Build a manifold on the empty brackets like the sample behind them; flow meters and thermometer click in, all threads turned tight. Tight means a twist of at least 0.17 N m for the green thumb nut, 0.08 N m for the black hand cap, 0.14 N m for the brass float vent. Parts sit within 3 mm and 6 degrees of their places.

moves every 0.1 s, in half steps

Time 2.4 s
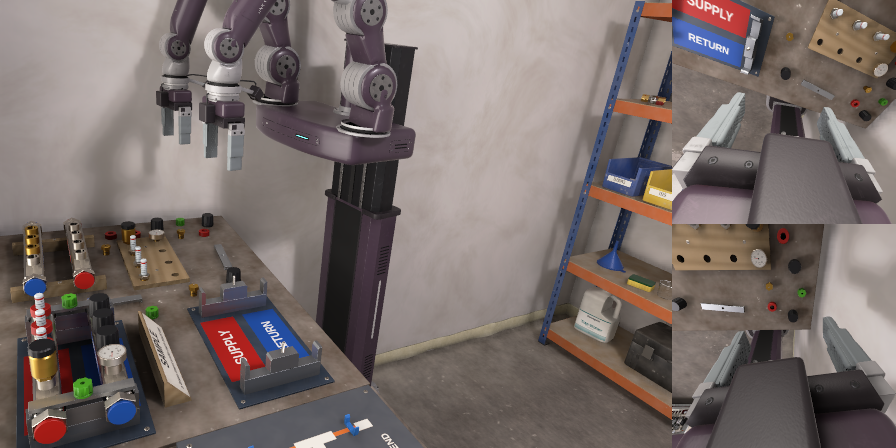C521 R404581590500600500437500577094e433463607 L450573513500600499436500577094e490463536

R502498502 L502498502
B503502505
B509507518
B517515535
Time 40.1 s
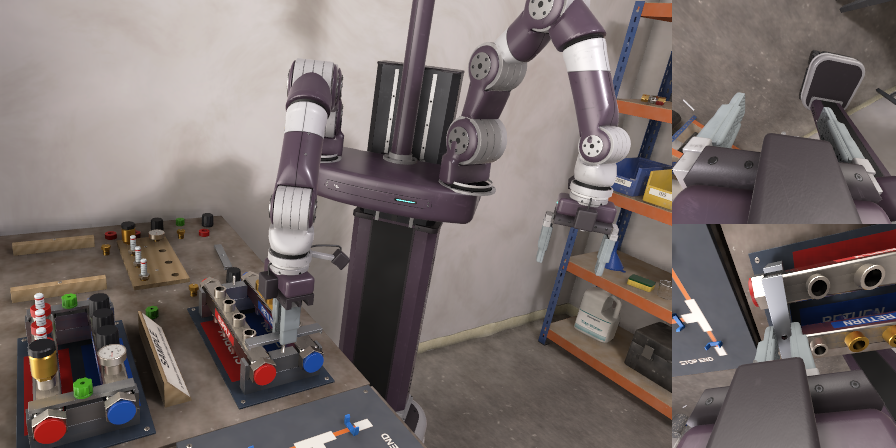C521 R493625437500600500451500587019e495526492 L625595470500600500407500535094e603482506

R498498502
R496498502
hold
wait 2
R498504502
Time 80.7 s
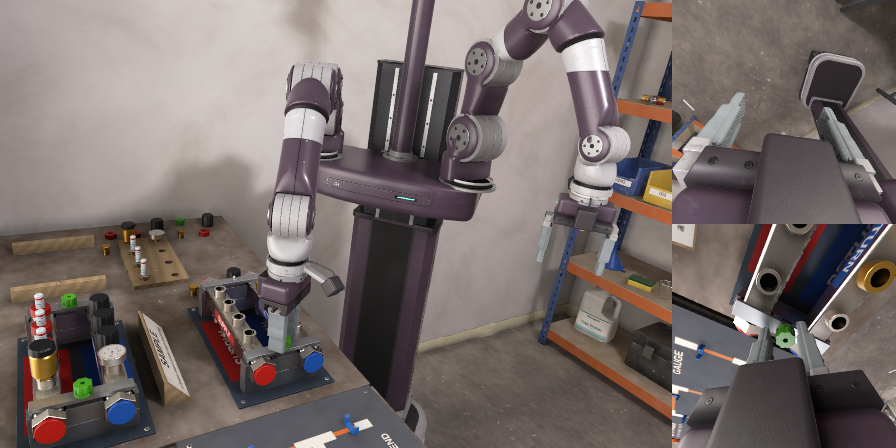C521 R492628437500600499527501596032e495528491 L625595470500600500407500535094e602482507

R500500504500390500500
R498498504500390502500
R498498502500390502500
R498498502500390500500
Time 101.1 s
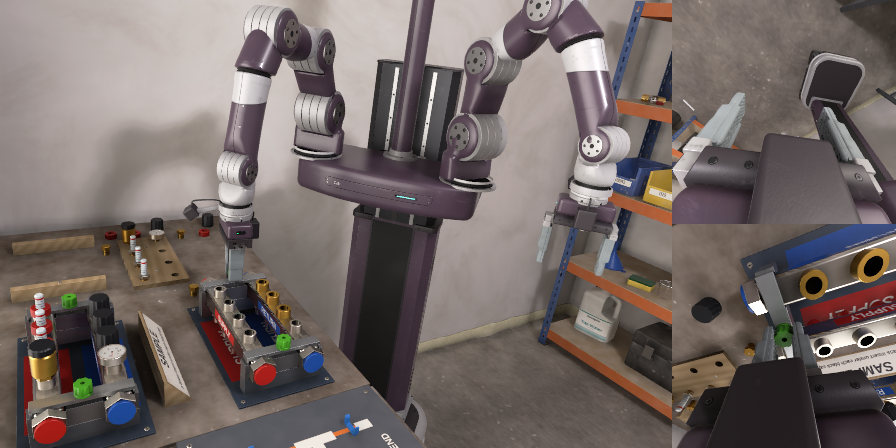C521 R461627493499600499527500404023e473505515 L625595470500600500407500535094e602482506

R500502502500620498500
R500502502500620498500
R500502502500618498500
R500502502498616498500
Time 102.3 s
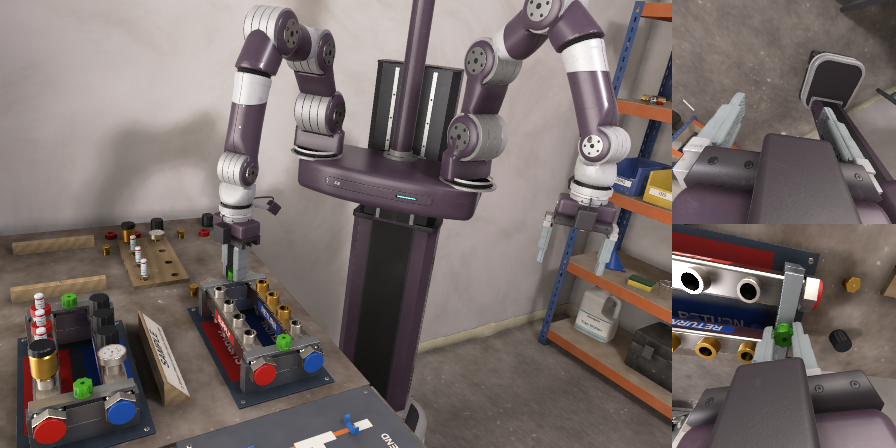C521 R462628493500600500432500573023e472505514 L625595470500600500406500535094e602482507

R498500500498618500500
R498500500498618500500
R498500500498618498500
R498500502498618500500
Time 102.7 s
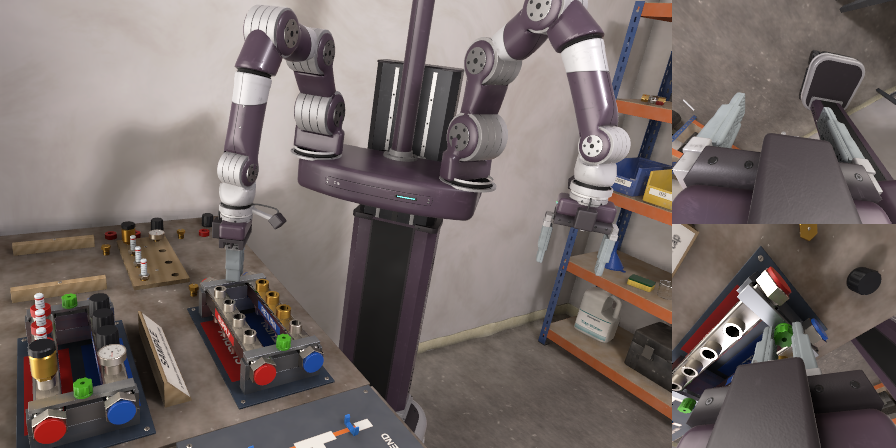C521 R462628493500600500514500599023e473505514 L625595470500600500406500535094e602482507

R498502502498616500500
R498502502498616500500
R498500502498616500500
R498500502498618500500
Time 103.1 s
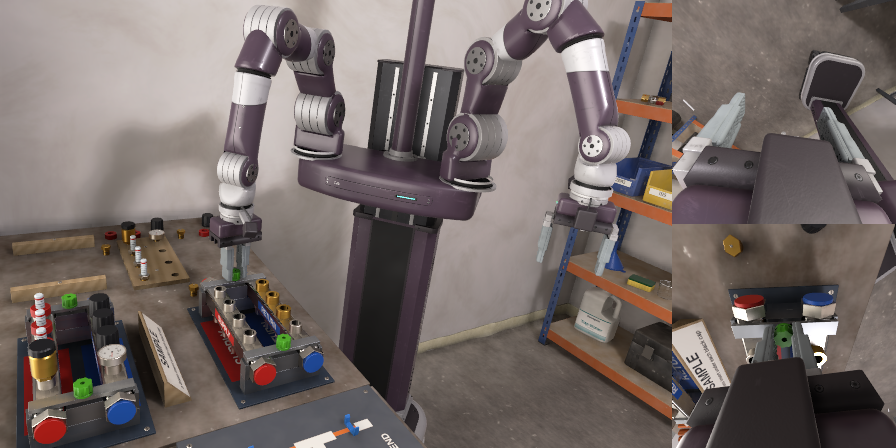C521 R462628493500600500586500551022e473505514 L625595470500600500407500535094e602482506

R498500502498616500500
R498500504498610500500
R498500504498566500500
R498500504500522500500
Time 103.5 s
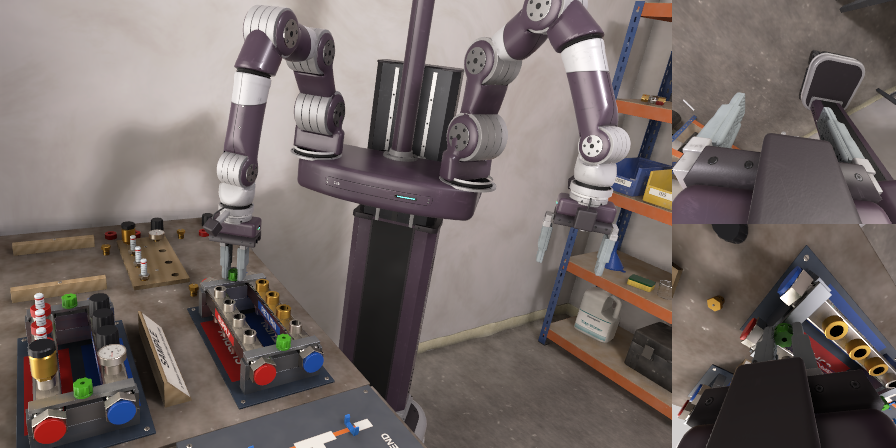C521 R462628493500600500598500481023e472505514 L625595470500600500406500535094e602482507

hold
hold
R500500504500500500510
hold
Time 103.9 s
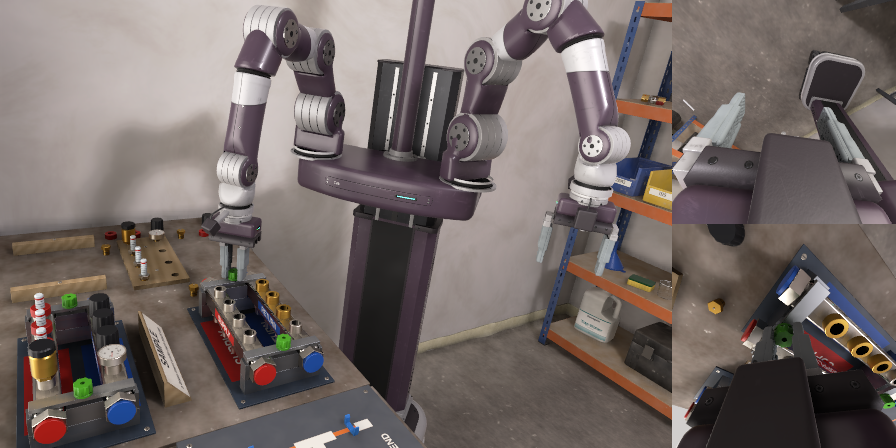C521 R462628493500600500598500479033e472505514 L625595470500600500407500535094e602482507

R498500502
hold
R500498502500490500500
R500498502500450500500
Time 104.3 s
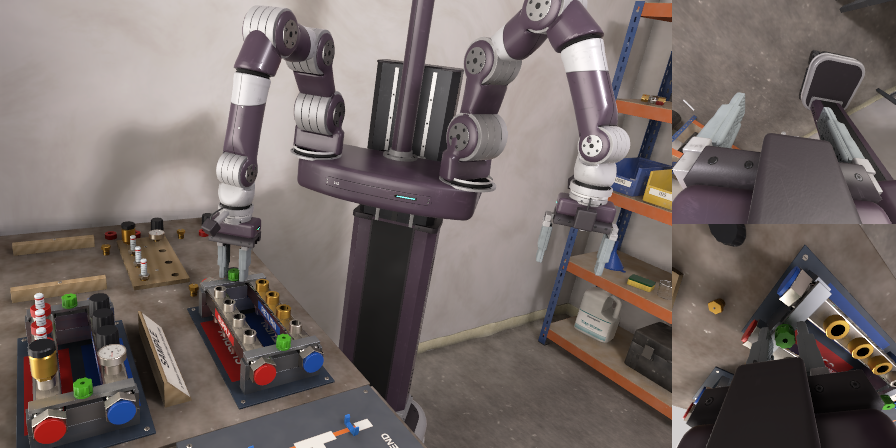C521 R461628493500600500598500482032e472506514 L625595470500600500407500535094e602482507

R500498502500406500500
R500500502500386500500
R500500502500380500500
R500498502500382500500
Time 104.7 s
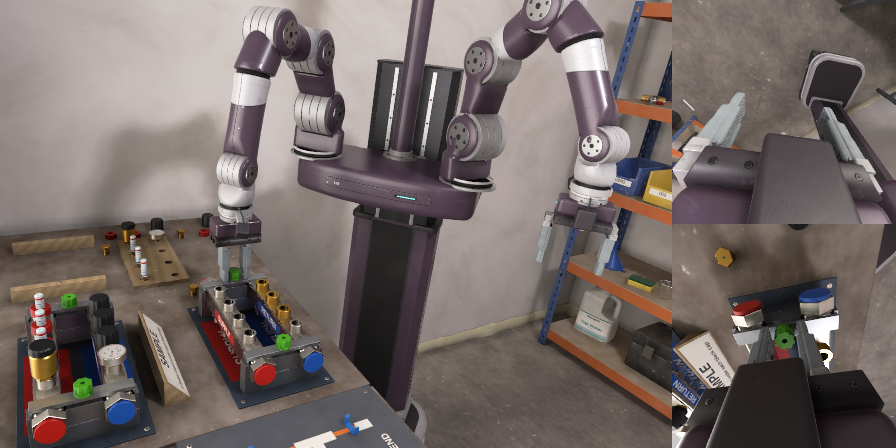C521 R462628493500600500582500558032e472506514 L625595470500600500407500535094e602482507

R500498502498382500500
R500498502498384500500
R500498502500382500500
R500498502500380502500
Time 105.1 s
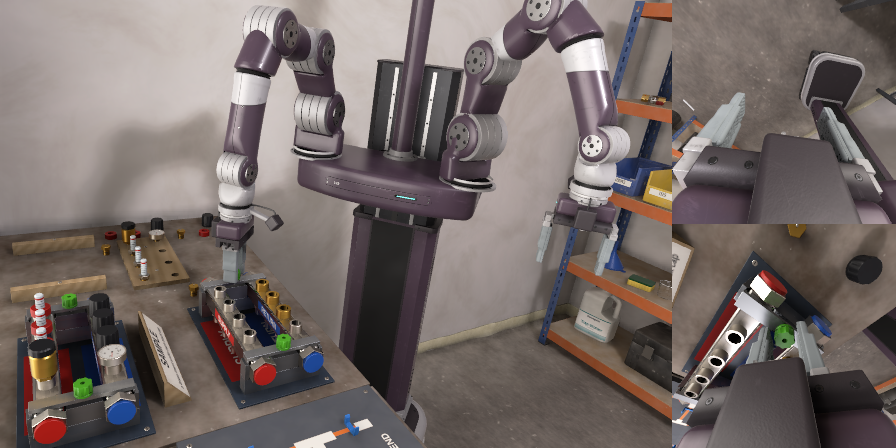C521 R462628493500600499505501600032e472506514 L625595470500600500407500535094e602482507

R500500502500382502500
R500500502500384500500
R498498502500382500500
R498498504500382502500
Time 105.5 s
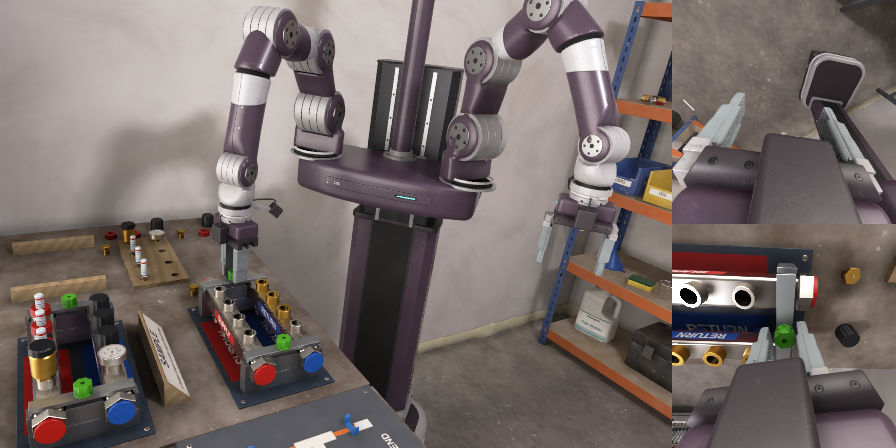C521 R462628493500600499425501567032e472506515 L625595470500600500407500535094e602482507

R500498502500382502500
R500498502500382502500
R500498502500382500500
R500498502500382500500
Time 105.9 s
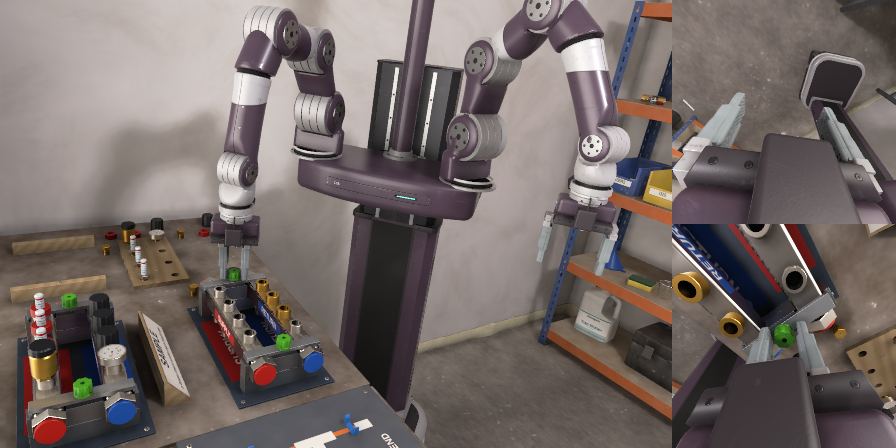C521 R462628493500600499402500483032e472506515 L625595470500600500407500535094e602482507

R498498502500384502500
R498498502500382502500
R500498502500380502500
R500500502500382500500
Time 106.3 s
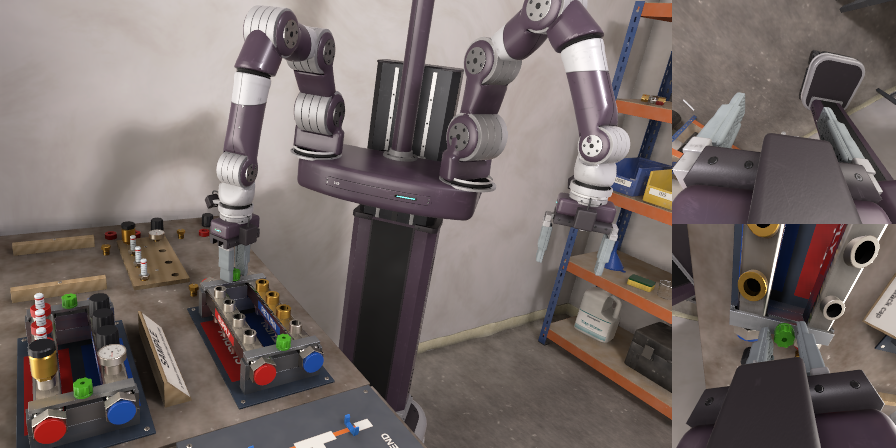C521 R461628493500600500452500412032e473506515 L625595470500600500407500535094e602482507

R500500502500384500500
R500498502500382500500
R500498502500388502500
R500498502498420502500
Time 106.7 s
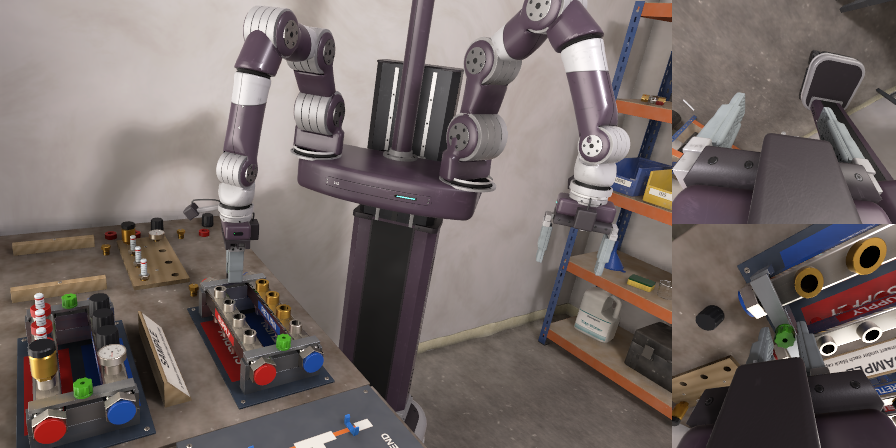C521 R462628493500600500537500407032e473506515 L625595470500600500407500535094e602482507

R500498502500456500486
R498498502500482500500
hold
hold
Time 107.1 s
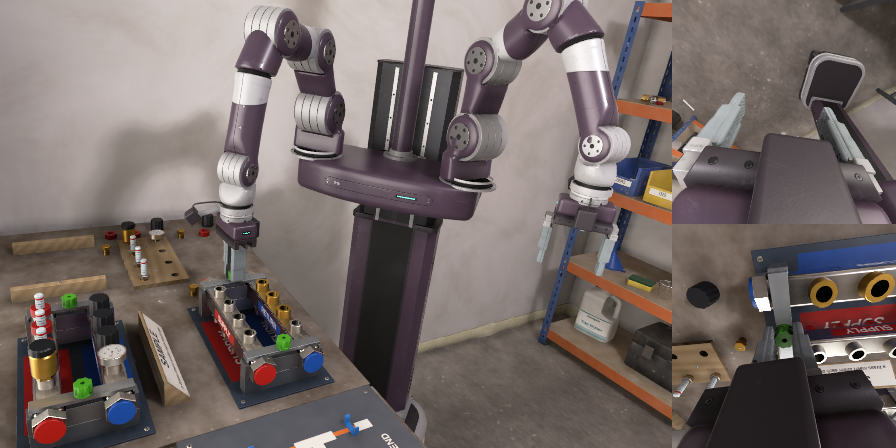C521 R462628493500600500556500417022e473506515 L625595470500600500406500535094e602482507

R498500502500510500500
R498500502500548500500
R498500502500590498500
R498500502500608498500
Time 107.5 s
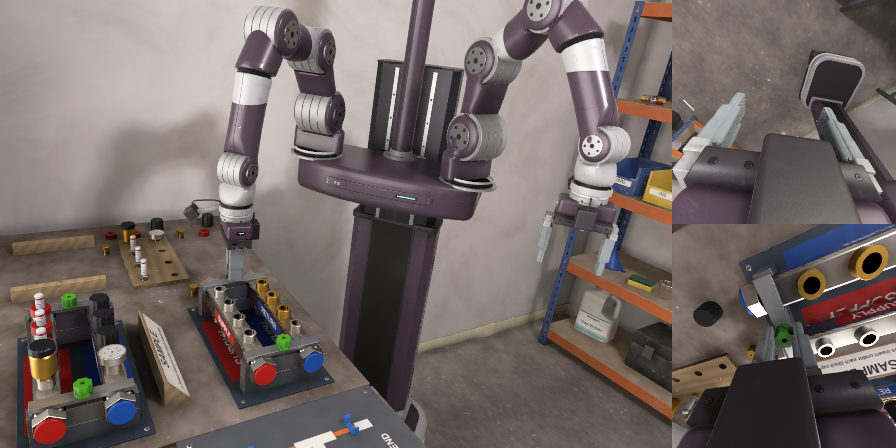C521 R462628493500600500523500403023e473506515 L625595470500600500406500535094e602482507

R498500502500610500500
R498500502500612500500
R498500502500612500500
R498500502500612500500
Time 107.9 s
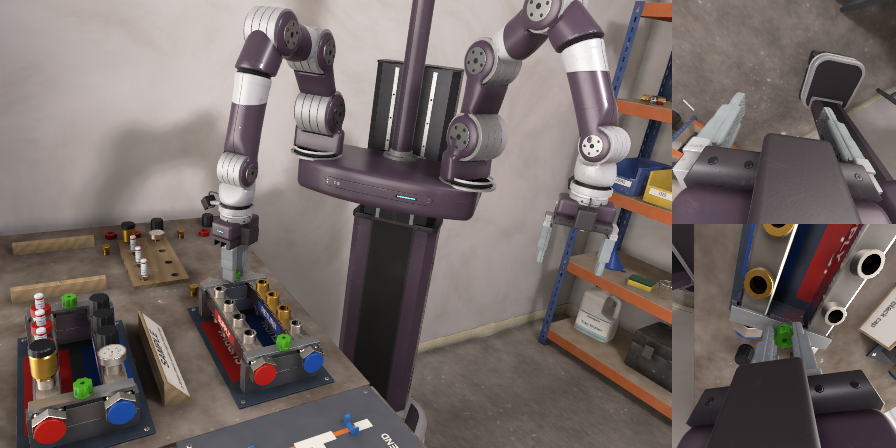C521 R462628493500600500443500418022e473506515 L625595470500600500406500535094e602482507

R498500502498612500500
R498500502498612500500
R498500502498612498500
R498500502498610498500
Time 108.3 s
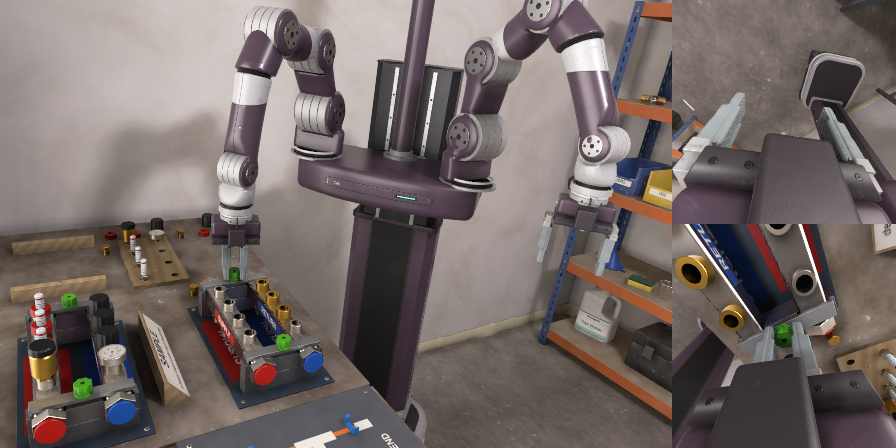C521 R462628493500600500401500488023e473506515 L625595470500600500407500535094e602482507

R498500504500610500500
R498500504500610500500
R498500502500610498500
R498500502500612498500
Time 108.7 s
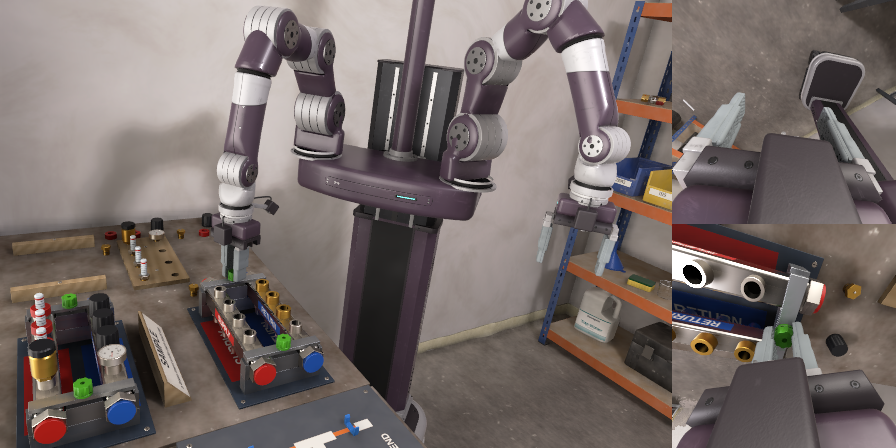C521 R462628493500600500426500567023e473506515 L625595470500600500406500535094e602482507

R498500502498610500500
R498500502498612500500
R498500502498612498500
R498500502498610500500
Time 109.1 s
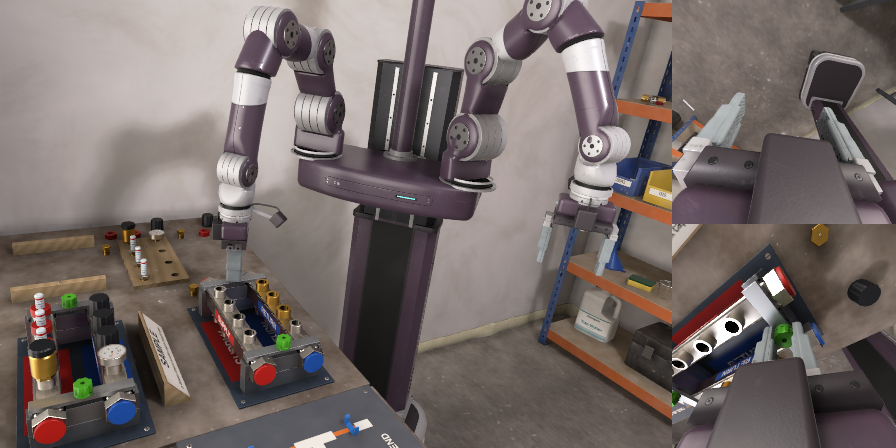C521 R462628493500600500501500600023e473506514 L625595470500600500407500535094e602482507

R498500502500610500500
R498500502498610500500
R498500502498610500500
R498500502500612500500
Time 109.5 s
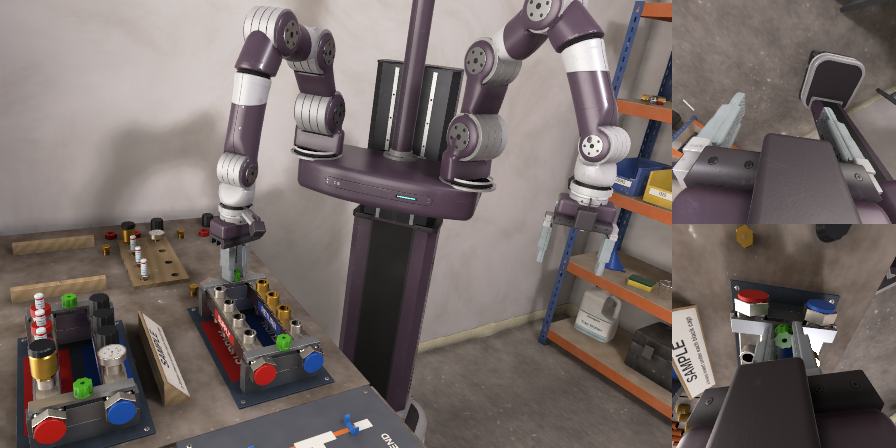C521 R462628493500600500575500566022e473506514 L625595470500600500407500535094e602482507

R498500502500612500500
R498500502498610500500
R498500502498602500500
R498500502498564500500
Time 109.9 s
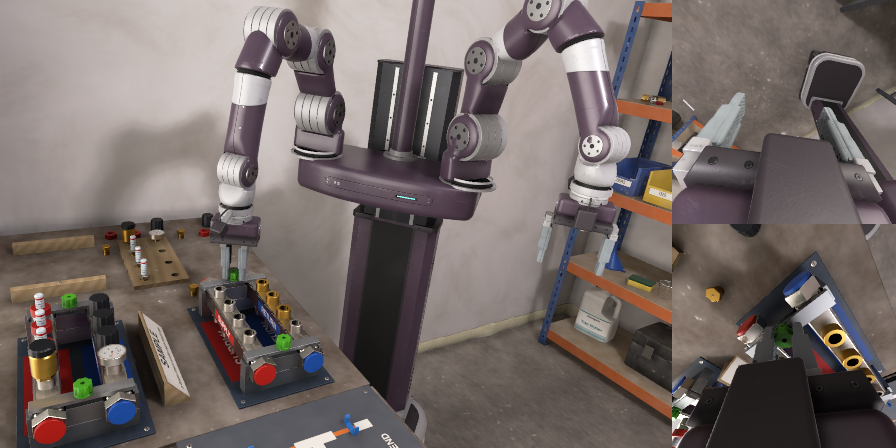C521 R462628493500600500599500490022e473506514 L625595470500600500406500535094e602482507

hold
hold
R498500502500500500500
hold
hold
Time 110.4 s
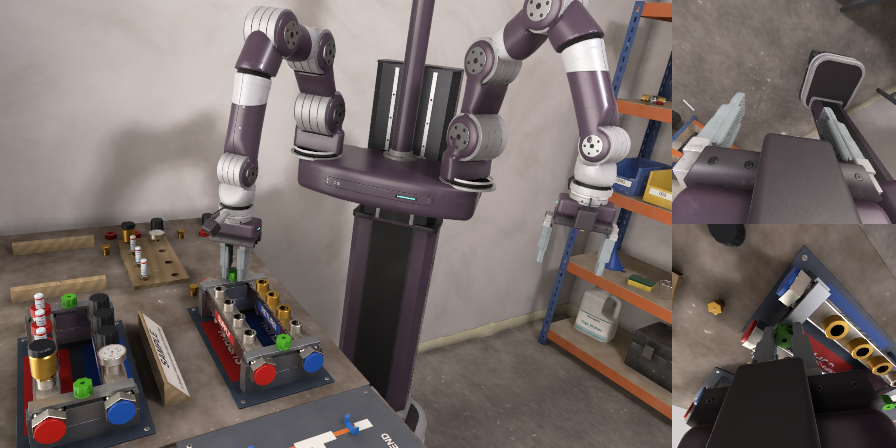C521 R462628493500600500598500480022e473506514 L625595470500600500407500535094e602482507

R498500502500498500510
hold
hold
R500498502
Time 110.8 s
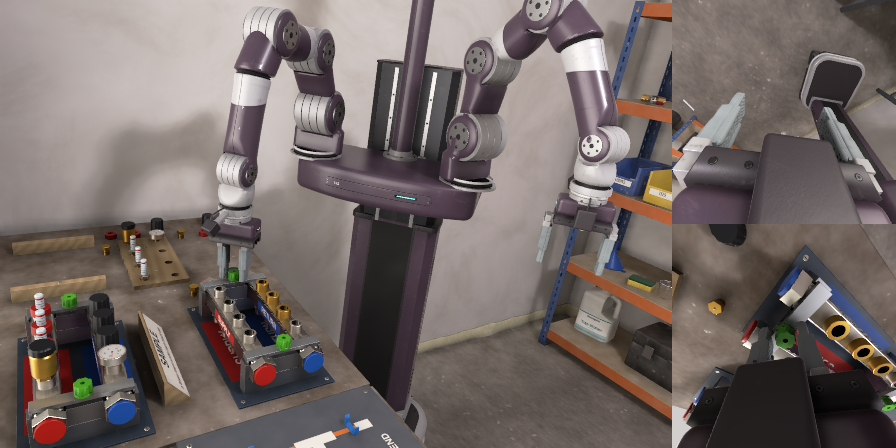C521 R461628493500600500598500481032e473506514 L625595470500600500407500535094e602482507

R500498502498492500500
R500498502498450500500
R500498502500406500500
R500498502500386500500
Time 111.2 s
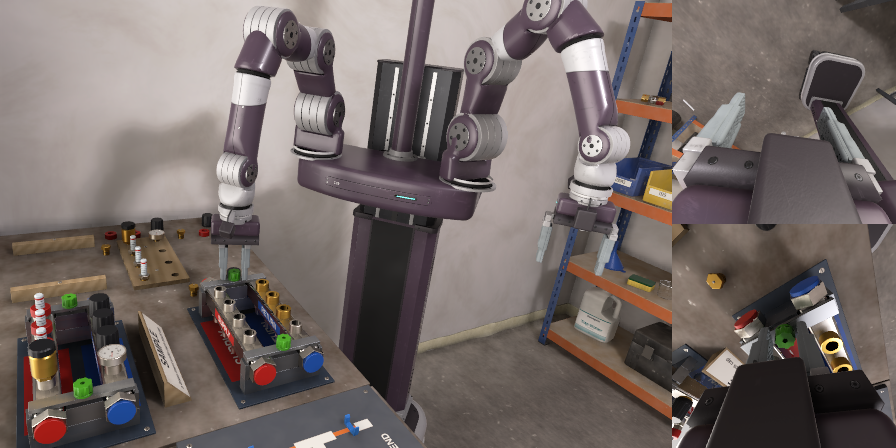C521 R461628493500600500596500528032e473506515 L625595470500600500407500535094e602482507

R500498502500382500500
R500498502500382502500
R500498502500382502500
R500500502500382500500
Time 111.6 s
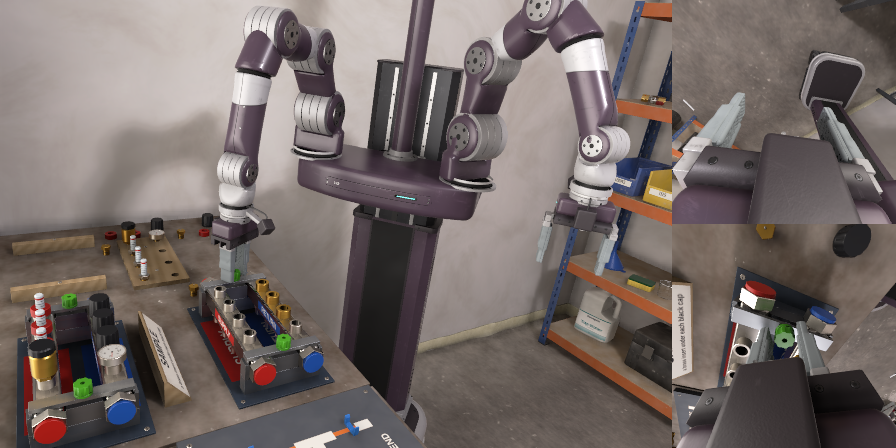C521 R462628493499600499538501592032e473506515 L625595470500600500407500535094e602482507

R500500502500382500500
R500498502500382500500
R500498502500380500500
R498498504500382502500
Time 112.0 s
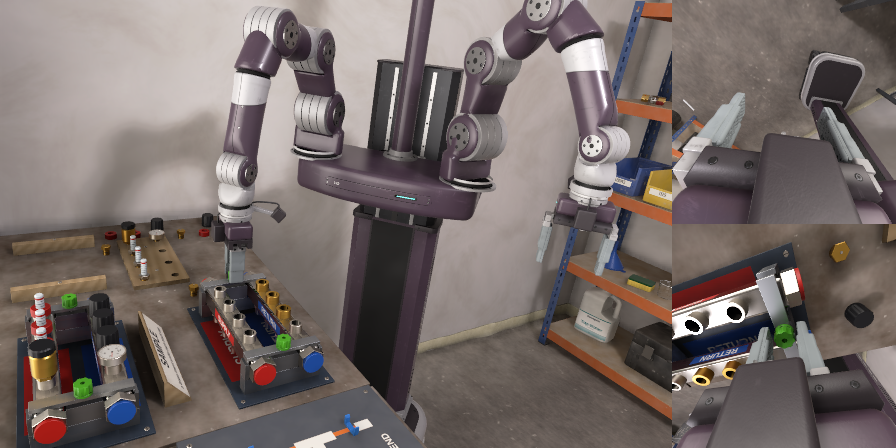C521 R461628493500600499451501587032e473506515 L625595470500600500407500535094e602482507

R500498504500382502500
R500500502500382500500
R500500502500382500500
R500498502500382502500
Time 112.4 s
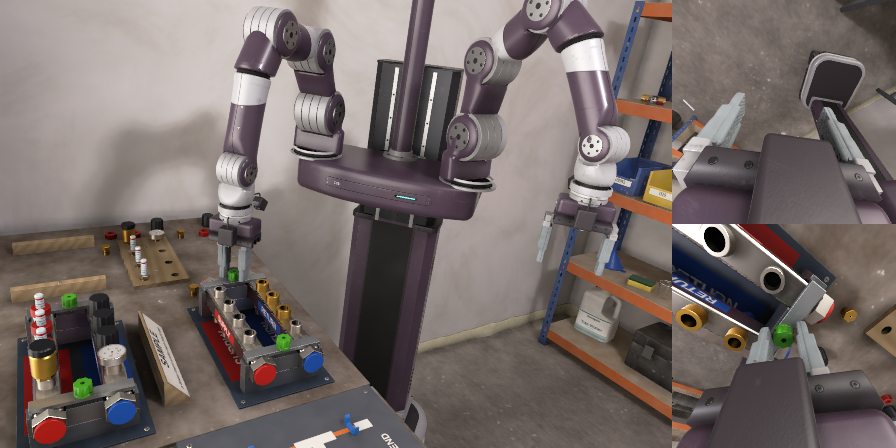C521 R462628493500600499401500516032e472506515 L625595470500600500407500535094e602482507

R500498502500382502500
R500498502500382502500
R498498502500382502500
R498498502500382500500
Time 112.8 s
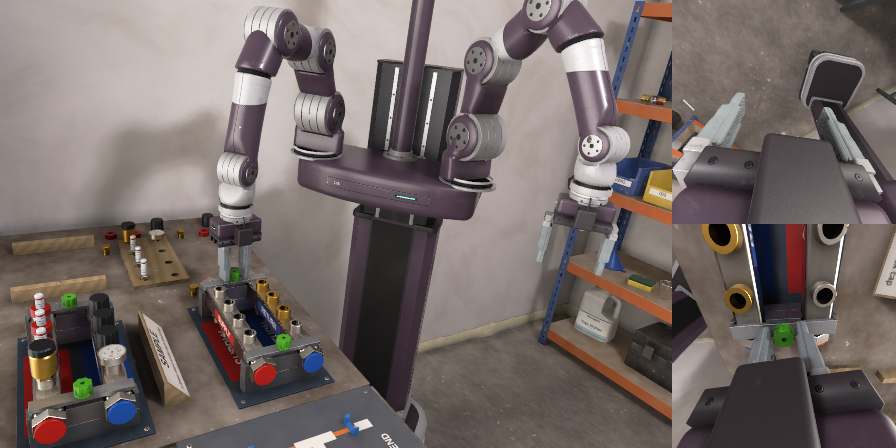C521 R461628493500600499426499432032e473506515 L625595470500600500407500535094e602482507

R500500502500384500500
R500500502500382502500
R500498502500382502500
R500498502500382500500
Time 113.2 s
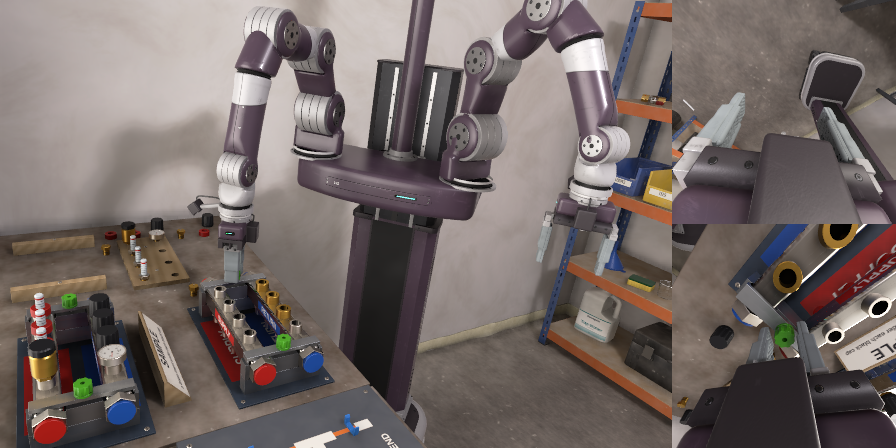C521 R462628493500600500507500400032e473506515 L625595470500600500407500535094e602482507

R500498502500388500500
R500498502500420500500
R500498502500456500486
R500498502500482500500
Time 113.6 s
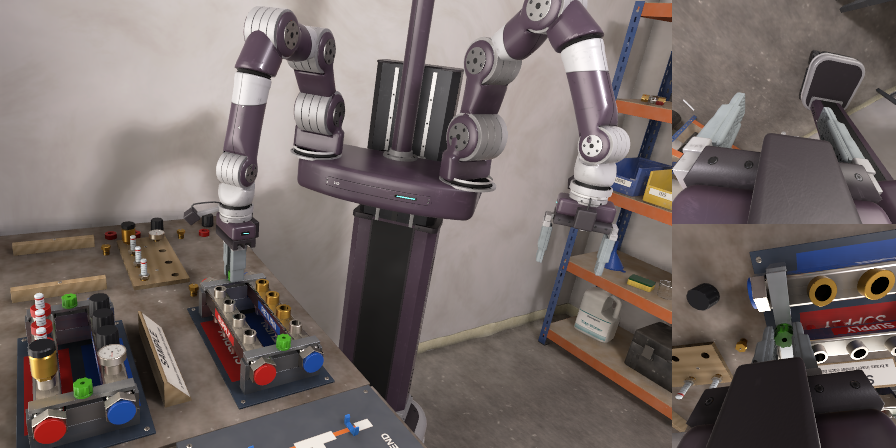C521 R462628493500600500555500416023e473506515 L625595470500600500406500535094e602482507

hold
hold
R498498502500508500500
R498498502500546500500
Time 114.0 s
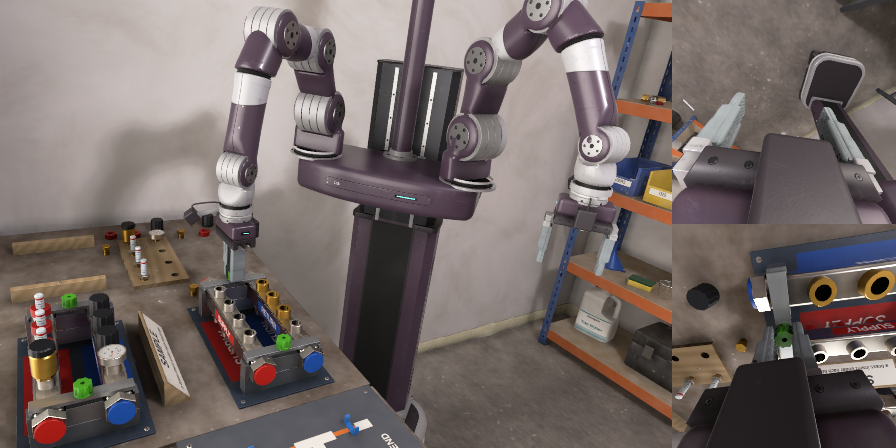C521 R462628493500600500550500413022e473506515 L625595470500600500406500535094e602482507

R498498502500588500500
R498500502500608500500
R500500502500612500500
R500500502500610500500
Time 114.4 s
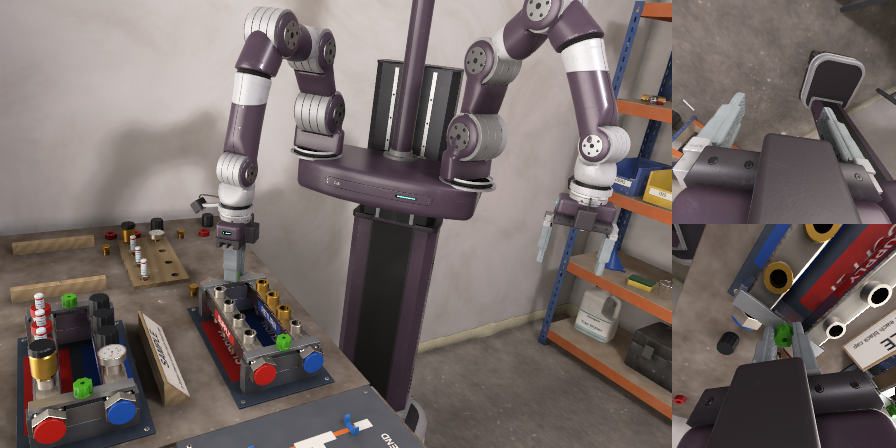C521 R462628493500600500472500404022e473506515 L625595470500600500407500535094e602482507

R500498502500610500500
R498498502500610500500
R498500502498610500500
R498500502498610500500
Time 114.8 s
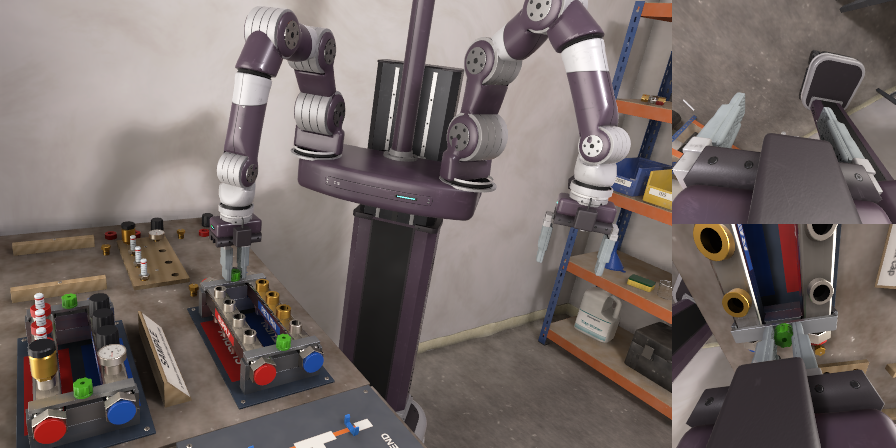C521 R462628493500600500409500457023e473506515 L625595470500600500406500535094e602482507

R498500502498610500500
R498500502498610498500
R498498502498610498500
R498498502500610500500
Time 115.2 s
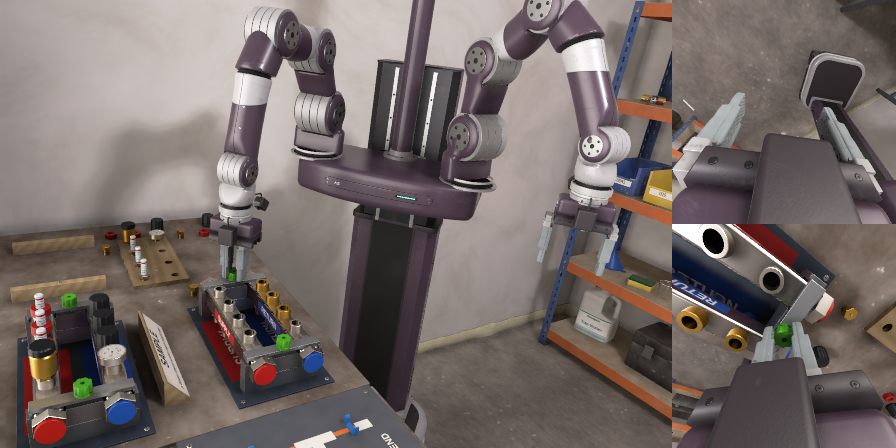C521 R462628493500600500408500538023e473506515 L625595470500600500406500535094e602482507

R498498502500612500500
R498500502500612498500
R498500502500610498500
R498498502498610500500
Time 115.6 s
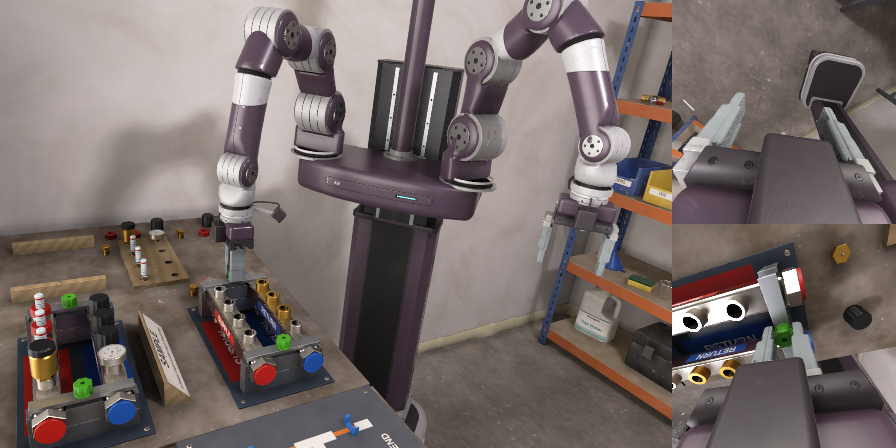C521 R462628493500600500468500595023e473506515 L625595470500600500406500535094e602482507

R498498502498612500500
R498498502498610500500
R498498502498610500500
R498500502498610500500
